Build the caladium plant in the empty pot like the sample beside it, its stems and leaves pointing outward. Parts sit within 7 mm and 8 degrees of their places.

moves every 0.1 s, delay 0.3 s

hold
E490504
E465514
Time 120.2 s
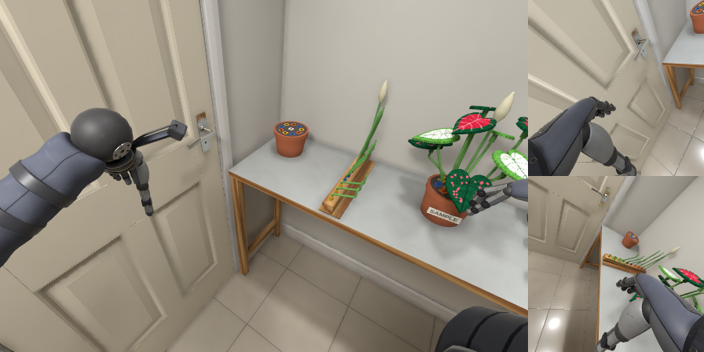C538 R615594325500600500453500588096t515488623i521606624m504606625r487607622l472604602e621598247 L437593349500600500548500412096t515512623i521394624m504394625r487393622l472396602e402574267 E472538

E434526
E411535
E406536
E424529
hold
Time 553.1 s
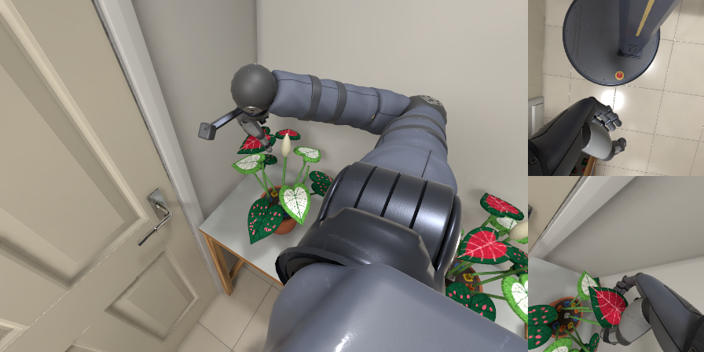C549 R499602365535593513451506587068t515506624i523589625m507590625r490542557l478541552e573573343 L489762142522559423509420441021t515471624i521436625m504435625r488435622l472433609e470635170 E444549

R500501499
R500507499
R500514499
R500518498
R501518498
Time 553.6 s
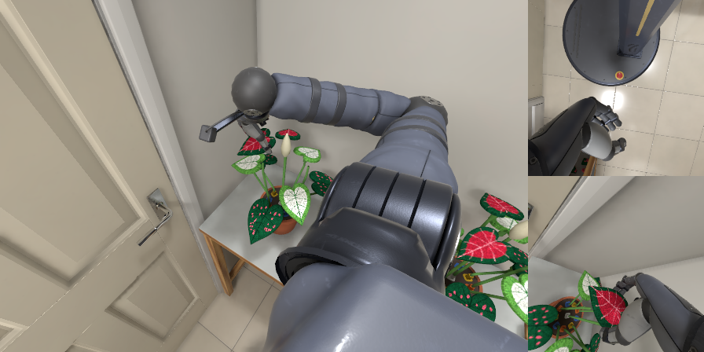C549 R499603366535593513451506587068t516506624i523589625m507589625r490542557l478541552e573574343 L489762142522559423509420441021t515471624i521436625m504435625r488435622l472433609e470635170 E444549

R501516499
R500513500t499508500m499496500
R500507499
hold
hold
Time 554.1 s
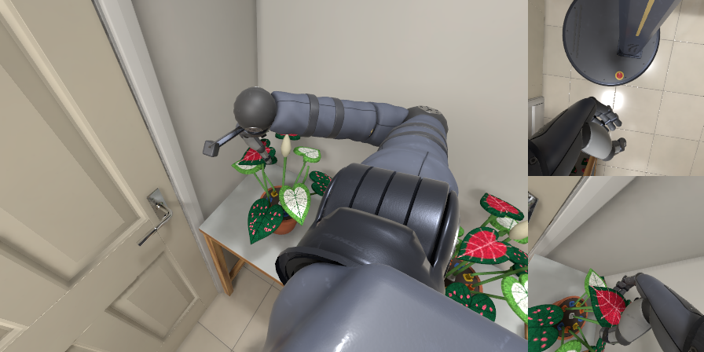C549 R499612365535593513451506587068t517506624i523589625m507589625r490542557l478541552e574578341 L489762142522559423509420441021t515471624i521436625m504435625r488435622l472433609e470635170 E444549

hold
R500502501
R500504501
R500505501
R500505500
R500504500
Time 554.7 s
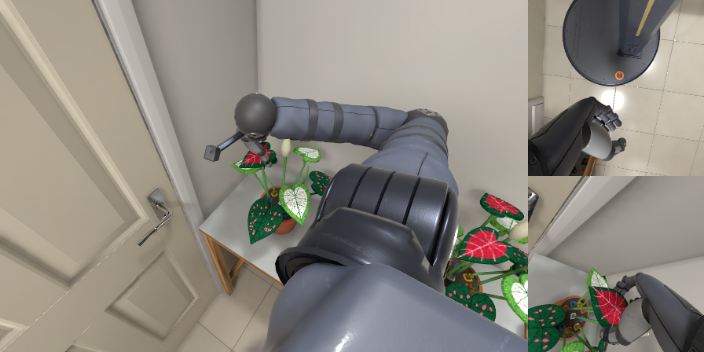C549 R499614365535593513451506587068t516506624i523589625m506589626r490542557l478541552e574579340 L489762142522559423509420441021t515471624i521436625m504435625r488435622l472433609e470635171 E444549

R500503500
hold
hold
hold
R500503500
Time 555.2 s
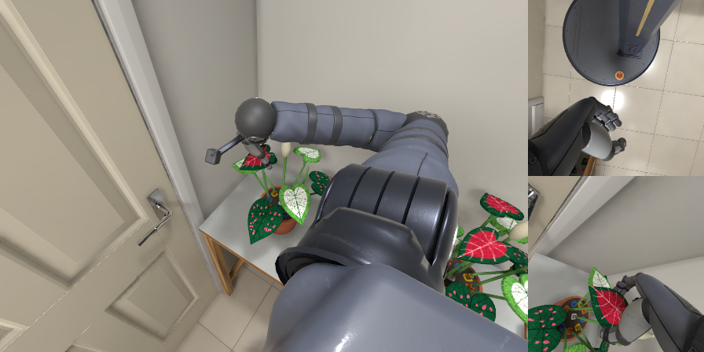C549 R499616365535593513451506587068t516506624i523589625m506589626r490542557l478541552e575579340 L489762142522559423509420441021t515471624i521436625m504435625r488435622l472433609e470635170 E444549

R500506501
R499507501
R499506501
R499505501t499508500m501496499
R499505501
hold
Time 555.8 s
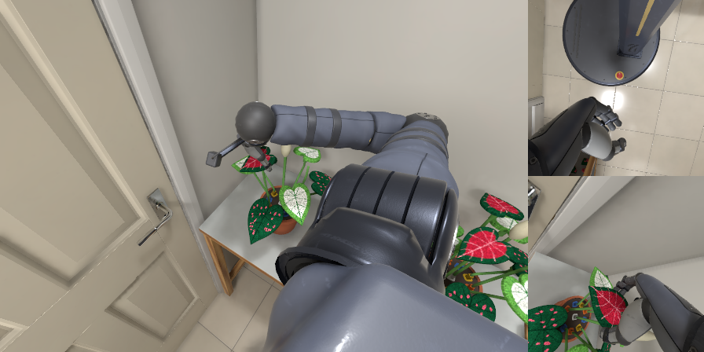C549 R499619365535593513451506587068t516506624i523589625m506589626r490542557l478541552e575580340 L489762142522559423509420441021t515471624i521436625m504435625r488435622l472433609e470635171 E444549

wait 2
Rt500504500i500498500m500498500
Rt501500500i499500500m500499500
Rt500498500i500502500m500502500
Rt500497500i500503500m500503500
Rt500497500i500504500m500504500
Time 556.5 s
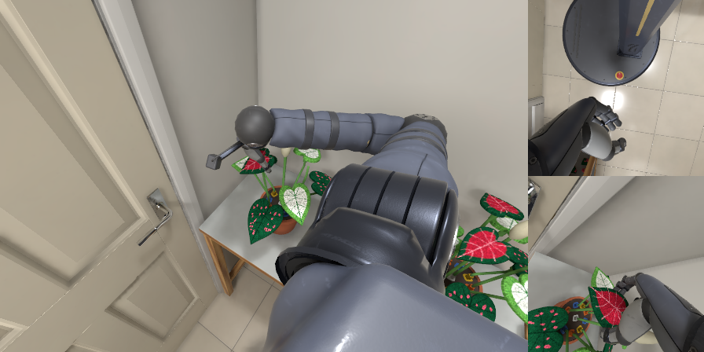C549 R498621366535593513451506587068t515506624i523589625m507590625r490542557l478541552e574581339 L489762142522559423509420441021t515471624i521436625m504435625r488435622l472433609e470635170 E444549

Rt500492500i500507500m500508500r500500502l500500502
Rt500491500i500507500r500500503l500500503
Rr500500504l500499503
Rr500498506l500500503
Rr500498504l500500502
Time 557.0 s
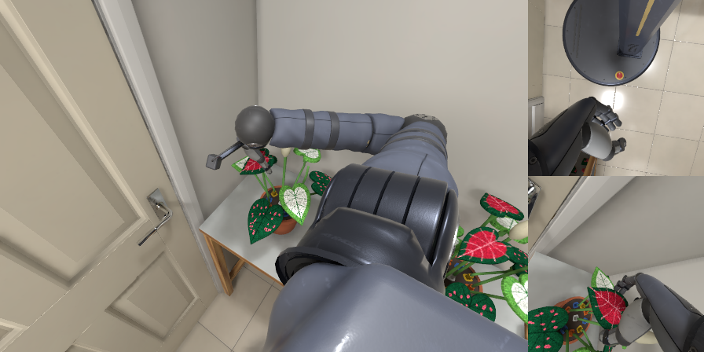C549 R498621366535593513451506587078t515501624i523594625m507595625r490542558l478541553e574581339 L489762142522559423509420441021t515471624i521436625m504435625r488435622l472433609e470635170 E444549

Ri501500500r500498503l500500502
Rr500500502
Rr500500502
Rl501500501
hold
R499497499l500499501e499495503
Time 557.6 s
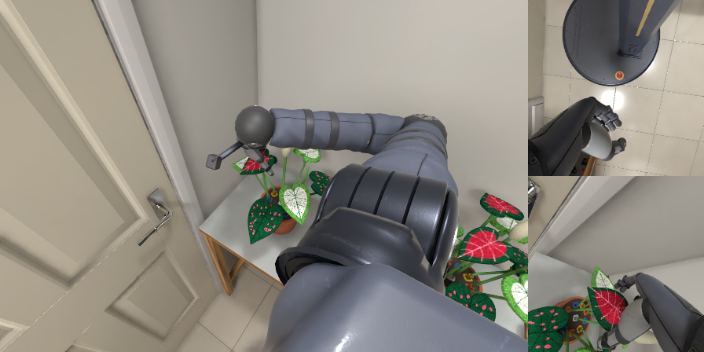C549 R498621366535593513451506587090t515494624i524599625m507599625r490540565l478540558e574581339 L489762142522559423509420441021t515471624i521436625m504435625r488435622l472433609e470635170 E444549

R497491498l500499501
R495482498
R495474498
R493471500500499500500
R490472503502496501500
R487487507505490502500
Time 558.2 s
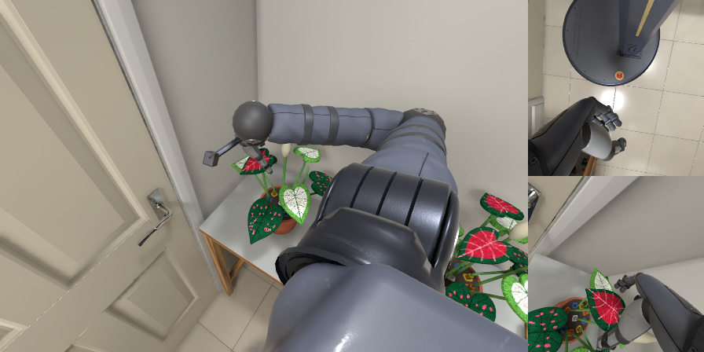C549 R497617365535593513451506587090t515494624i524599625m507599625r490540566l478539559e573578341 L489762142522559423509420441021t515471624i521436625m504435625r488435622l472433609e470635170 E444549

R485510510508483504500
R488521510508477505500
R496517509507474505500
R504500510504474504500
R508478510500476501500
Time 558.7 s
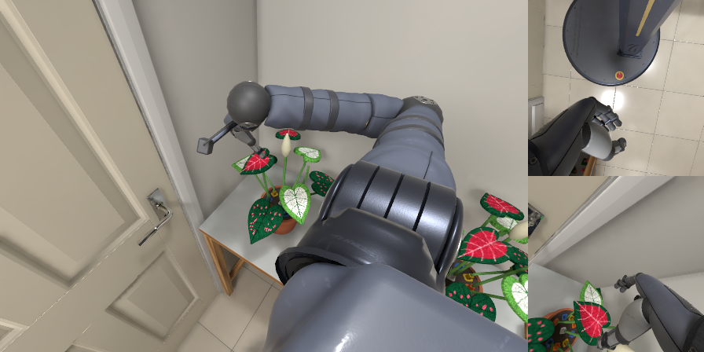C549 R491609368529592524438499579090t515494624i524599625m507599625r490540566l478539559e572575343 L490762142522559423509420441021t515471624i521436625m504435625r488435622l472433609e470635170 E444549

R505463509498483498500e507490499
R499457507497491497500e496476516
R496462505497497497500
R496472502498500498500
R499484500
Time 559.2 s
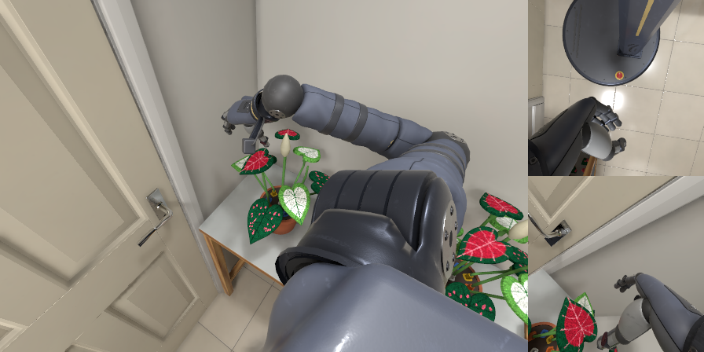C548 R491604374512592537411493545090t515494624i524599625m507599625r490540566l478539559e582583332 L489762142522559423509420441021t515471624i521436625m504435625r488435622l472433609e469635171 E444549

hold
R501499500
hold
hold
hold
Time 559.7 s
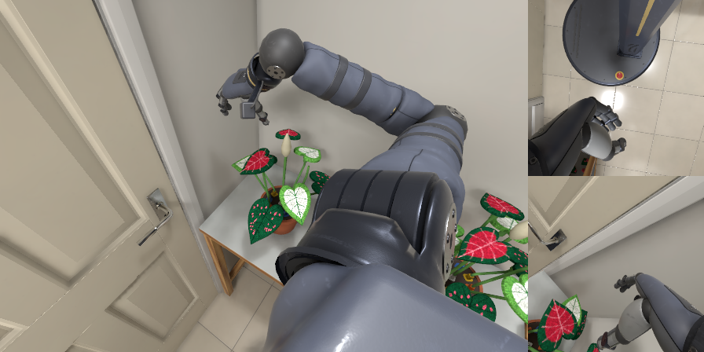C549 R490591375514593534410497543090t515494624i524599625m507599625r490540566l478539559e579575338 L489762142522559423509420441021t515471624i521436625m504435625r488435622l472433609e470635170 E444549

hold
B497500500
B490500500
B483500500
B477500500
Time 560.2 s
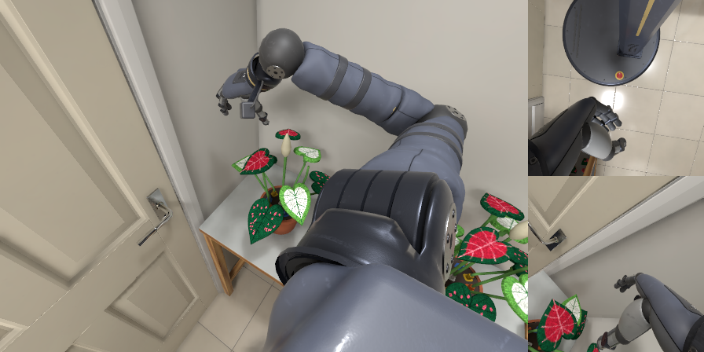C549 R490591375514593534410497543090t515494624i524599625m507599625r490540566l478539559e579575338 L489762142522559423509420441021t515471624i521436625m504435625r488435622l472433609e470635170 E444549

B470500500
B464500500
B458500501
B453500501
B448500501
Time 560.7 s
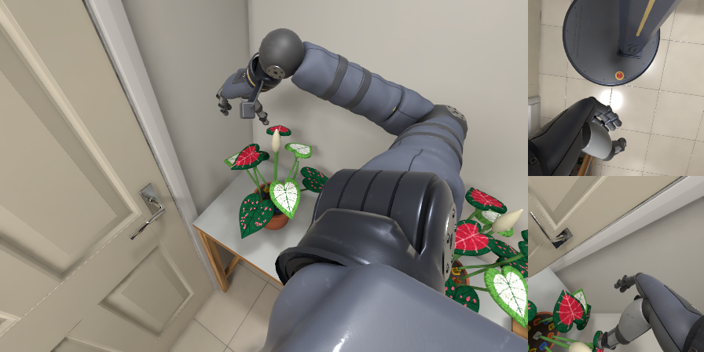C549 R490591375514593534410497543090t515494624i524599625m507599625r490540566l478539559e581575337 L490762142522559423509420441021t515471624i521436625m504435625r488435622l472433609e472635168 E444549

B443500500
B439500500
B436500500
B433500501
B430500501
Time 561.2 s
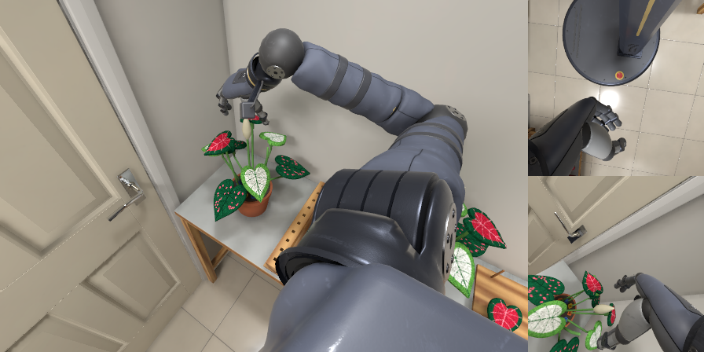C549 R490591375514593534410497543090t515494624i524599625m507599625r490540566l478539559e580575338 L490762142522559423509420441021t515471624i521436625m504435625r488435622l472433609e470635170 E444549

B429500501
B428500500
B428500500
B428500501
B429500501
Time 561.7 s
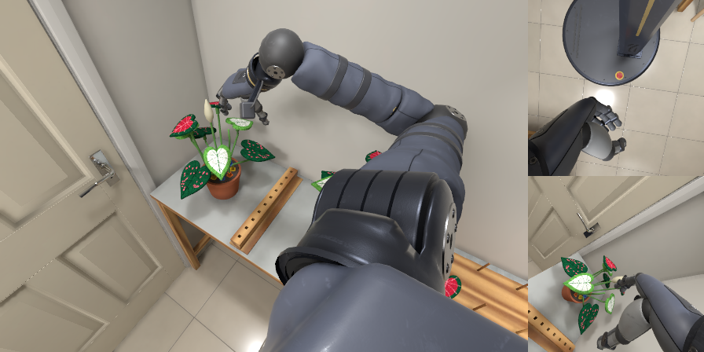C549 R490591375514593534410497543090t515494624i524599625m507599625r490540566l478539559e579575338 L489762142522559423509420441021t515471624i521436625m504435625r488435622l472433609e470635170 E444549

B430500501
B433500500
B436500500
B440500500
B444500501
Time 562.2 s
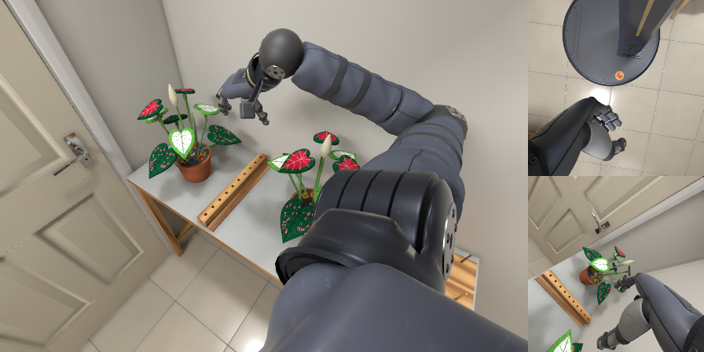C549 R490591375514593534410497543090t515494624i524599625m507599625r490540566l478539559e579575338 L489762142522559423509420441021t515471624i521436625m504435625r488435622l472433609e470635170 E444549

B449500501
B453500500
B459500500
B465500500
B471500500
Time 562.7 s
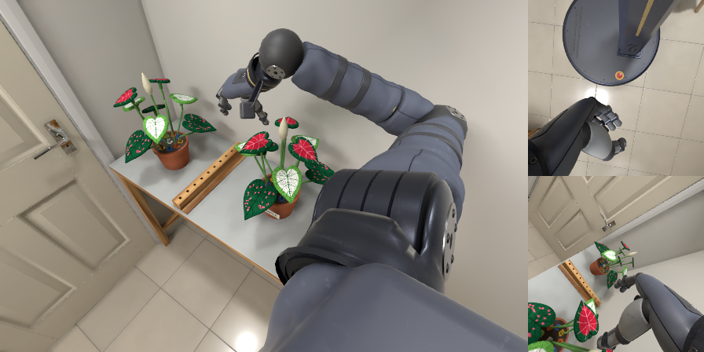C548 R490591375513593535410497543090t515494624i524599625m507599625r490540566l478539559e579575338 L489762142522559423509420441021t515471624i521436625m504435625r488435622l472433609e469635170 E444549

B477500500
B484500500
B491500500
hold
hold
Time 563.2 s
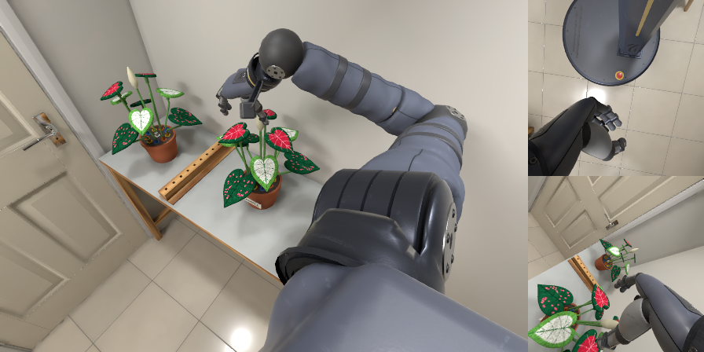C548 R490591375513593535410497543090t515494624i524599625m507599625r490540566l478539559e580575338 L489762142522559423509420441021t515471624i521436625m504435625r488435622l472433609e470635170 E444549

hold
hold
hold
R508507500501500500500t500502500i500498500m500498500
R516515503501500499500t500506501i499497500m500497500r500500499
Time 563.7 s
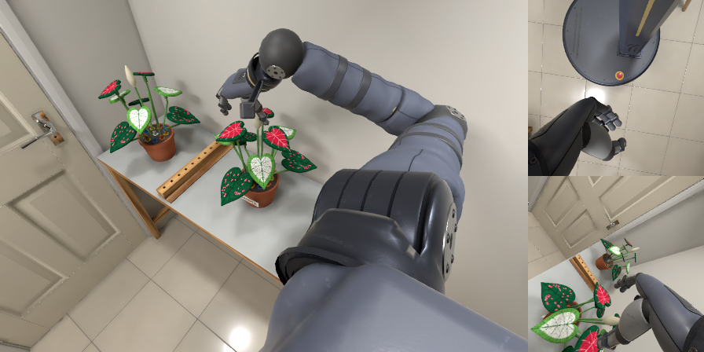C549 R490591375514593534410497543090t515494624i524599625m507599625r490540566l478539559e580575338 L490762142522559423509420441021t515471624i521436625m504435625r488435622l472433609e470635170 E444549

R530518507503500498500t500501500i500499500m500499500r500500499
R542519509505500497500t500501500m500499500r500500499
R550520510506500497500r500500501
R552519509506500496500r500500501
R552521508507500496500t500499500e518520450
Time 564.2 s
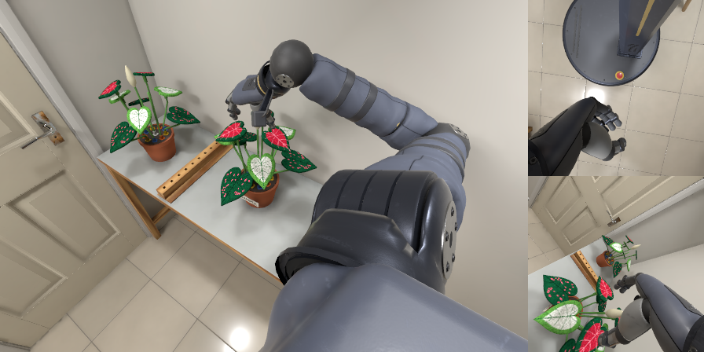C549 R495595376514592536410497543085t515497625i524597625m507597625r490540566l478539559e583583331 L489762142522559423509420441021t515471624i521436625m504435625r488435622l472433609e470635170 E444549

R550524507507500496500
R548529505507501495500
R545533503506501495500
R540539498504500497500
R534544493502500498500
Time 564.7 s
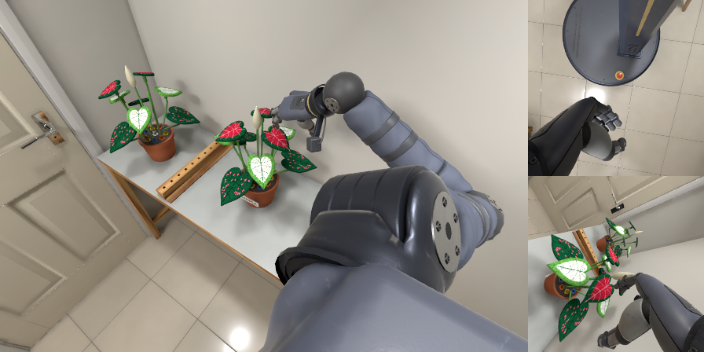C549 R522606382520587546410498543086t515496624i524598625m507597625r490540566l478539559e592598304 L489762142522559423509420441021t515471624i521436625m504435625r488435622l472433609e469635170 E444549

R526547487499500498500
R520548483497500499500
R514549479494501501500
R510549476491501503500
R509548473490500503500
